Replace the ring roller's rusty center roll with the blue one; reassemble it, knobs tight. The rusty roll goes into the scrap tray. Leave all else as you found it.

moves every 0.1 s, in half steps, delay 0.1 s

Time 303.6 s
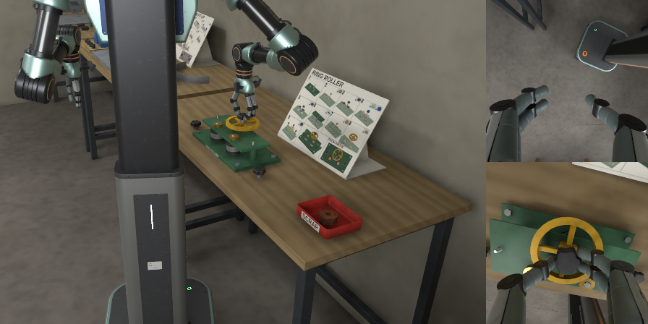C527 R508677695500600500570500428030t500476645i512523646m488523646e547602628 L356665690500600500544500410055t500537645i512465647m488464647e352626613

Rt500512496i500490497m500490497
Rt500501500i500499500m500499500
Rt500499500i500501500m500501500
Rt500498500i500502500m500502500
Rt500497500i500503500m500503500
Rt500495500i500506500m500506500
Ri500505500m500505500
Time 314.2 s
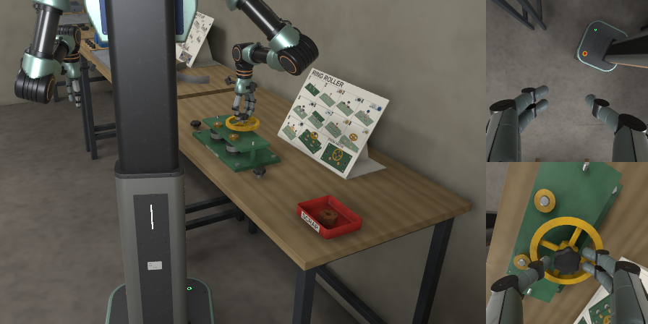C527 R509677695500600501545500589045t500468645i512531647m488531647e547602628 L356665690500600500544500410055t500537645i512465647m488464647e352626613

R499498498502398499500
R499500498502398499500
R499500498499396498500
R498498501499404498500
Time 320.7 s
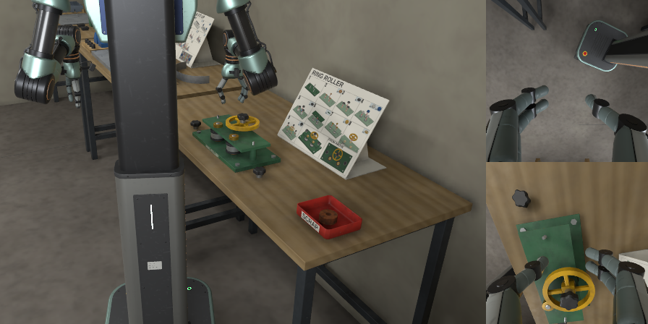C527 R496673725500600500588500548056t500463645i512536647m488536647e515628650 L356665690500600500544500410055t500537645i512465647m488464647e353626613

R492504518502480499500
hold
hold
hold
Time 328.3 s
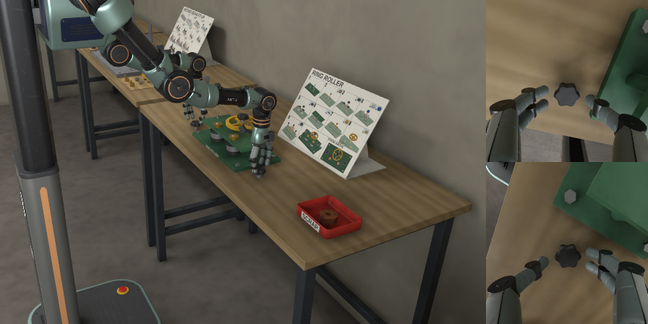C527 R523700635500600500548500588056t500463645i512536647m488536647e456616599 L461700738500600499566500425055t500537645i512465647m488464647e393621701

R497508499
L496500498
hold
L497500499
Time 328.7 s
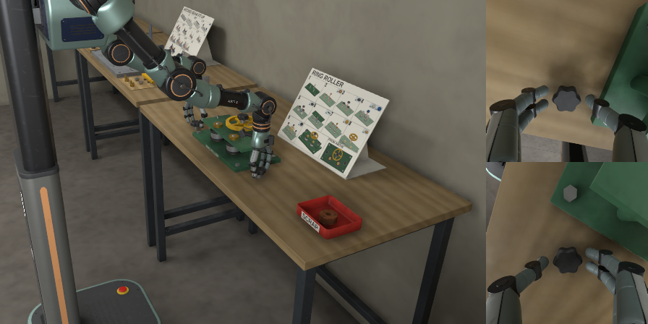C527 R523703635500600500548500588056t500463645i512536647m488536647e457615599 L461703738500600500566500424055t500537645i512465647m488464647e394621701

hold
hold
hold
L497496499
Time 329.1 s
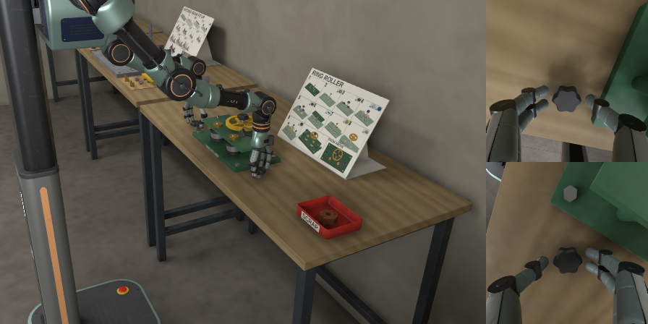C527 R523703635500600500548500588056t500463645i512536647m488536647e457615599 L461703738500600500566500424055t500537645i512465647m488464647e394621701

hold
Rt500505500i500495500m500495500 Lt500495500i500505500m500505500
hold
Rt500505500i500495500m500495500 Lt500495500i500505500m500505500
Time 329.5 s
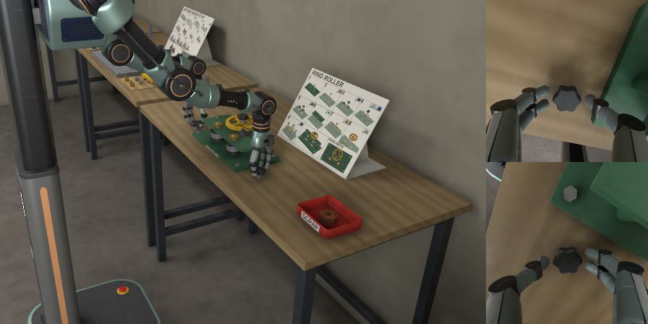C527 R523703635500600500548500588051t500466646i512534647m488534647e457615599 L461703738500600500566500424051t500534645i512467647m488466647e394621701

Rt500505500i500495500m500495500 Lt500495500i500505500m500505500
Rt500505500i500495500m500495500 Lt500495500i500505500m500505500
Rt500505500i500495500m500495500 Lt500495500i500505500m500505500
Rt500505500i500495500m500495500 Lt500495500i500505500m500505500
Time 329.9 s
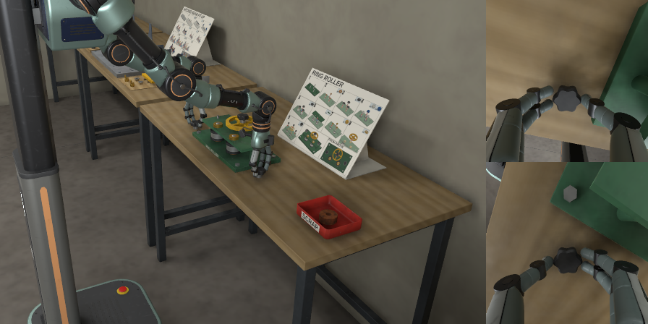C527 R523703635500600500548500588039t500472646i512528647m488528647e457615599 L461703738500600500566500424039t500528645i512472647m488472647e394621701

Rt500505500i500495500m500495500 Lt500495500i500505500m500505500
Rt500502500i500495500m500495500 Lt500499500i500505500m500505500
Rt500505499i500496499m500496499 Lt500495499i500504499m500504499
Rt500515495i500490497m500490497 Lt500485495i500511497m500510497
Rt500524490i500484494m500484494 Lt500476490i500517494m500516494
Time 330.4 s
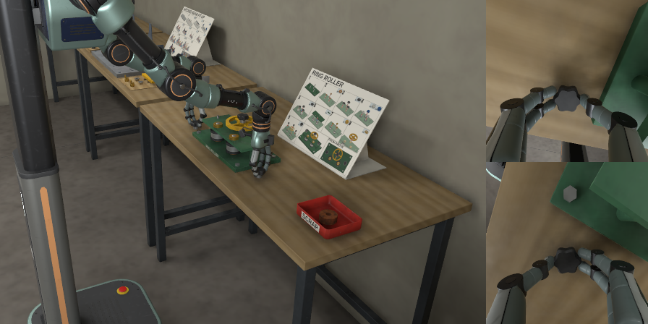C527 R523703635500600500548500588033t500474646i512524647m488524647e457615599 L461703738500600500566500424032t500526646i512476647m488476647e394621701

R499490498t500525489i500482493m500482493 L499490498t500475489i500518493m500518493
R497472499t500525489i500480493m500480493 L499474498t500475490i500520493m500519494
R497454502500488500500t500524490 L500458496502496499500
R494438510500470500500 L503442494502490499500t500482494i500516495m500515496
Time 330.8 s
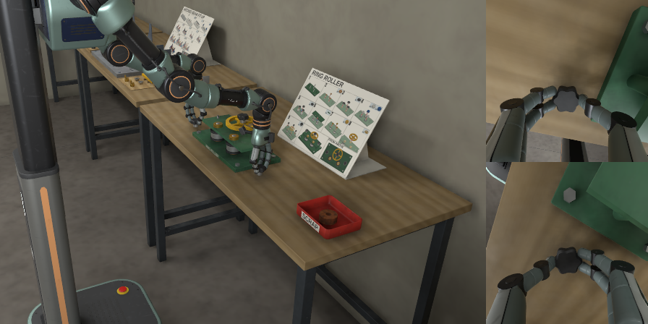C527 R523698635500600500544500590030t500477645i512524646m488524646e455617598 L461698737501600500567500425030t500524645i512477647m488476646e392622700

R493440516500450500500 L515438487500478500500t500483495i500514496m500514496
R494448526500428500500 L534438474498460501500
R493464532501414502500 L553448463498440501500t500482494
R494474533501410502500 L565460456500426500500t500481493i500515495m500515495
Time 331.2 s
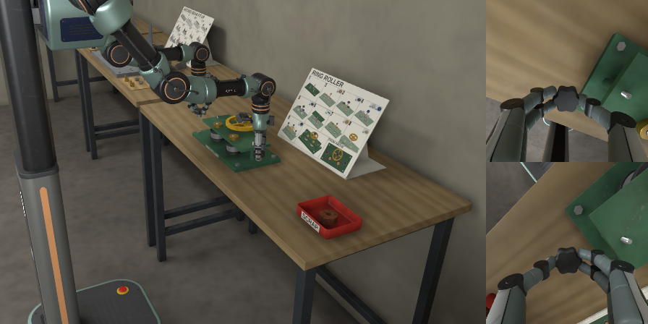C527 R522688640500600500504500600030t500477645i512524646m488524646e453618600 L466687734500600500582500442030t500524645i512477647m488476647e394621698

R495480531500410500500 L564468454500424500500t500479492i500517494m500517495
R493482532500410500500 L558472456500428500500t500476491i500519494m500518494
R490484531500412500500 L546476464500440500500t500475490i500520493m500519493
R490484531499412498500 L532484475502458499500
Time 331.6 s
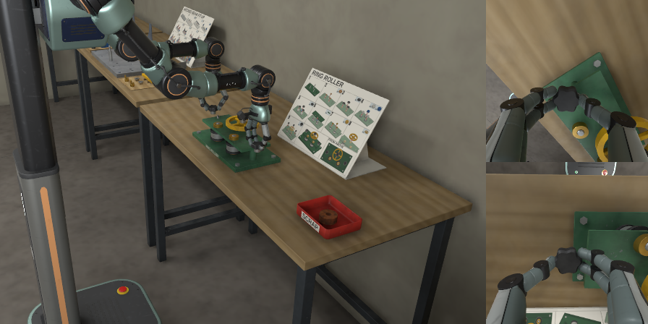C527 R521684647499600500440499580030t500477645i512524646m488524646e453616605 L481681724500600500600500493030t500524645i512477647m488476646e406615694

R489486534500410500500 L517490486501476497500t500478491i500518494m500517494
R491486533500412500500 L503494494499490498500t500483494i500514496m500514496
R492486534502410499500 L499496498
R493486532502410499500
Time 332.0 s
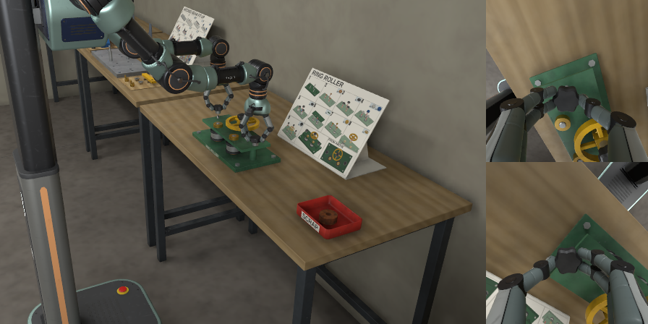C527 R519681654500600500403500525030t500477645i512524646m488524646e453613610 L484679722501600500600499510030t500524645i512477647m488476646e410612692

R493486527500420500500
R494488522500436500500
R494492513500460500500
R496494505502482499500
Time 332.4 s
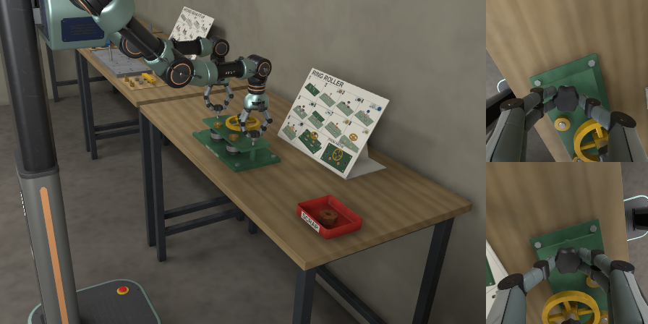C527 R518680660499600500404499471030t500477645i512524646m488524646e454610614 L484679722501600500600499510030t500524645i512476647m488476647e410612692

hold
R498498497500500500500
hold
hold
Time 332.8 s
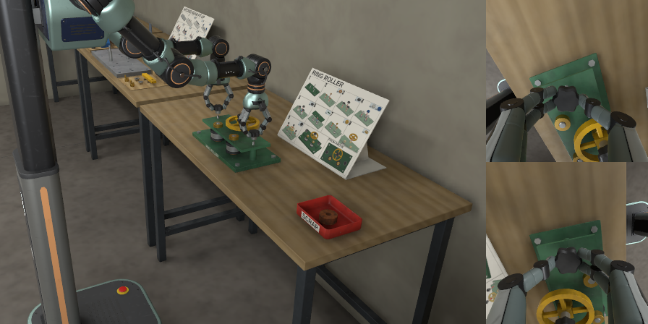C527 R518679661500600500406500466030t500477645i512524646m488524646e454610614 L484679722501600500600499510030t500524645i512476647m488476647e410612692

hold
hold
R497496499
L496496498
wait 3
R496502500 L497502499
